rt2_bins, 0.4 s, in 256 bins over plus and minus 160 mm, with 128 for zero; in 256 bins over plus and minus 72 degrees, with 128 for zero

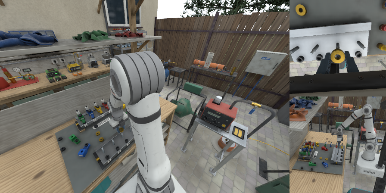R 425 -18 153, 1 0 -100, 16 -99 0, 32. Base. Camera -5 98 728, 65 -49 -58, -60 -80 0

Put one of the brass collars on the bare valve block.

0 128 128 123 128 128 128 202 128 128 128
